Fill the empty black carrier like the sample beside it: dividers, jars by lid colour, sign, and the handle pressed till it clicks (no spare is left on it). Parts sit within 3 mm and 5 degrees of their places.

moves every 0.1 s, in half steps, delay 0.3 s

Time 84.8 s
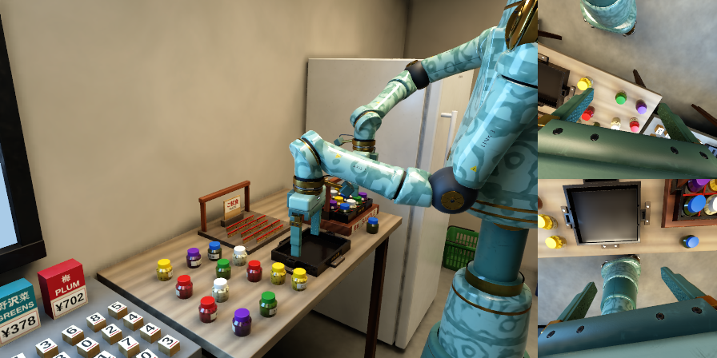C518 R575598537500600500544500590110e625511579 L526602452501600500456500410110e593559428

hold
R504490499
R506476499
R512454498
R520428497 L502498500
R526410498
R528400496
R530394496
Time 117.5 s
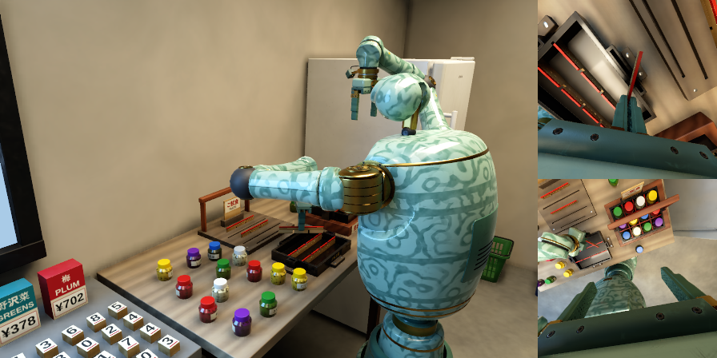C518 R585548582500600500571500571110e643524612 L533643559500600500498500600003e488581502

L537502487500536500500
L531504490500536500500
L523506491500536500500
L513506494500538500500
L508506497500534500500
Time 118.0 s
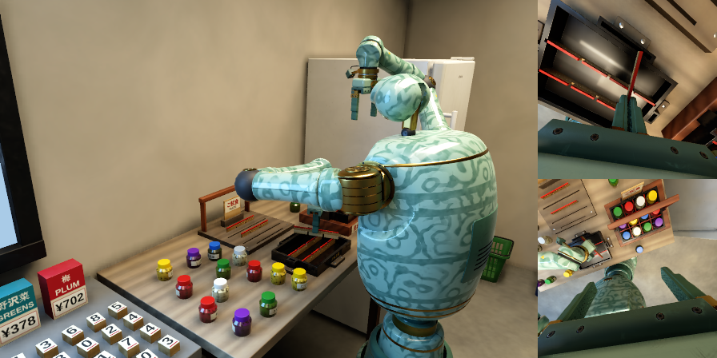C518 R585548582500600500571500571110e643524612 L546643554500600500533500594003e491584507

L504504499500520500500
L500500500
hold
L500498498500500500500
hold
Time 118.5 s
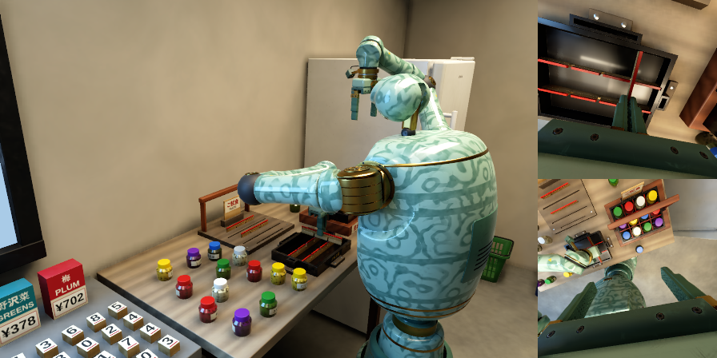C518 R585548582500600500571500571110e643524612 L549645553500600500560500580003e493587508

L500502500
L500506502
L500510500
L502514500
L502520498
L500522498
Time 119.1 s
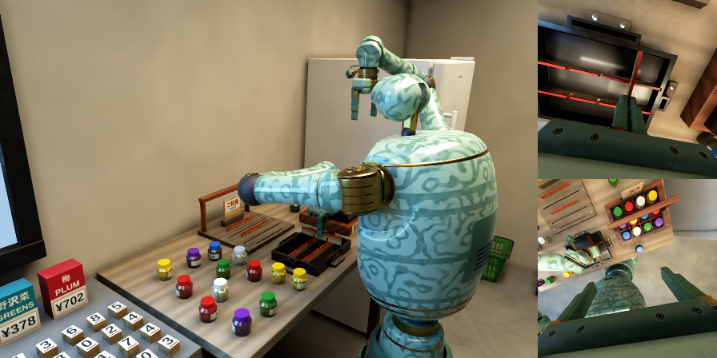C518 R585548582500600500571500571110e643524612 L549645553499600500560500580003e493587508

L500524500
L502524500
L502514500
hold
hold
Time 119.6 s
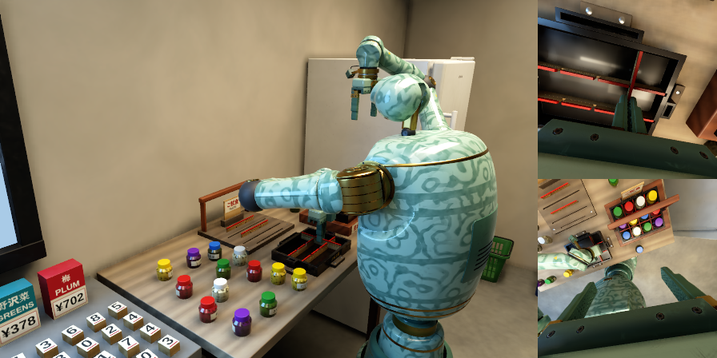C518 R585548582500600500571500571110e643524612 L549651553500600500560500580003e494592507

L500500500500500500515
hold
hold
hold
L500492498
L500480498
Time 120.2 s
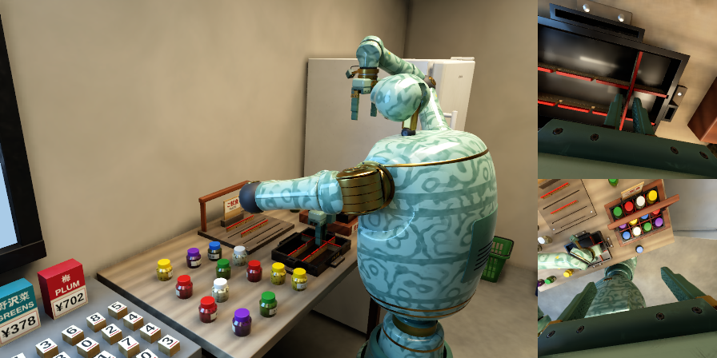C518 R585548582500600500571500571110e643524612 L549653553500600500560500580018e494593507

L494472503500492500500
L487474506500476500500
L473482512500466500508e491486491
L460488518500462500500
L450492521500462500500
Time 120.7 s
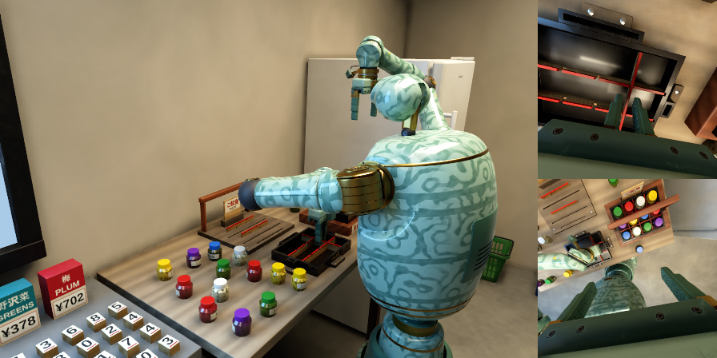C518 R585548582500600500571500571110e643524612 L548649553500600500558500581018e493590507

L445494524500462500500
L441496526500464500500
L441498526500464500500
L441498526502462500500
L441498526502462502500
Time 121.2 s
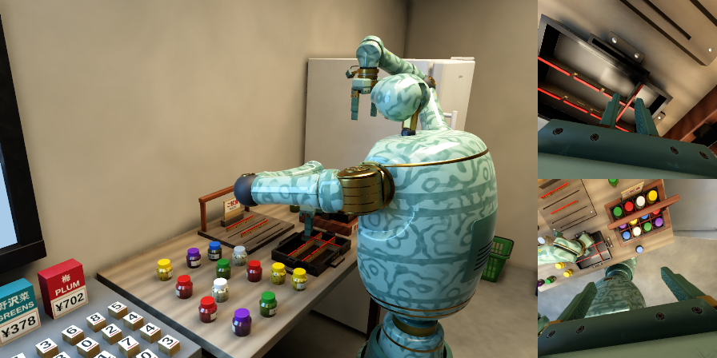C518 R585548582500600500571500571110e643524612 L537646558500600500527500596026e490586504

L441498526500464502500
L443500526500464500500
L443500526500464500500
L441498526500464500500
L441498526500462502500
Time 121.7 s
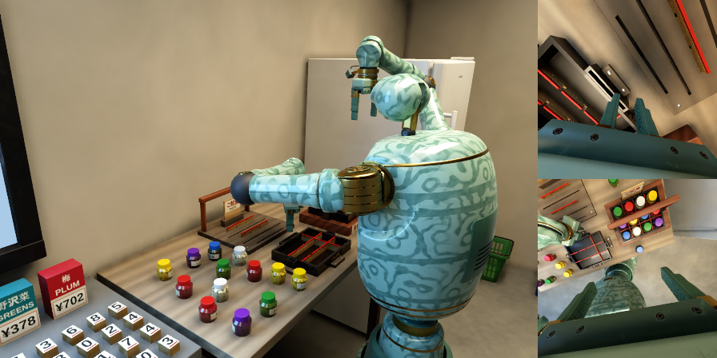C518 R585548582500600500571500571110e643524612 L521646566500600500492500600026e489584502

L441498526502462502500
L443498524502464502500
L445498524500464500500
L453500523500464500500
L460500518500462502500
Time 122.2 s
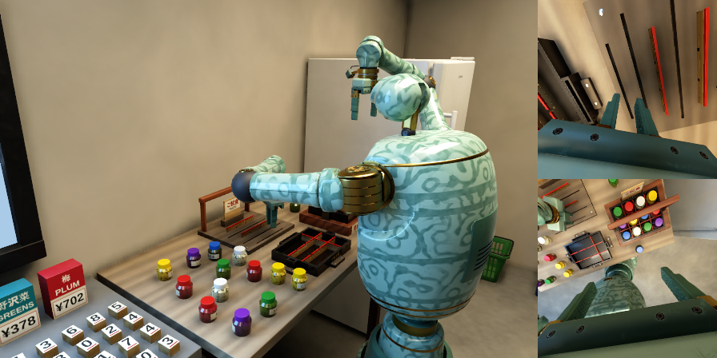C518 R585548582500600500571500571110e643524612 L505646573500600500458501591026e489583503

L471500512502462502500
L481502509502462502500
L490502503500472502500
L496500501
L500498500500498500500
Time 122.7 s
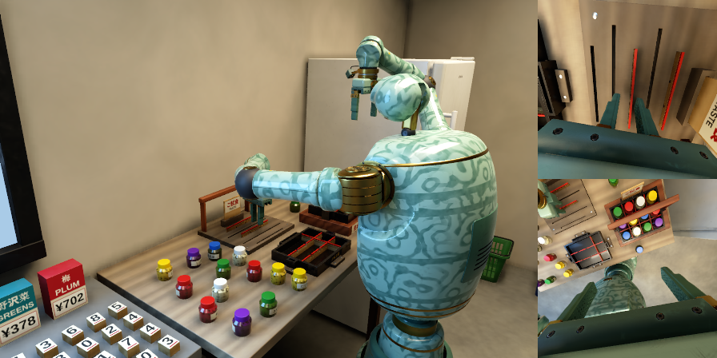C518 R585548582500600500571500571110e643524612 L492646579500600500428500570026e491582507

hold
hold
L502520498
L502538498
L502532500
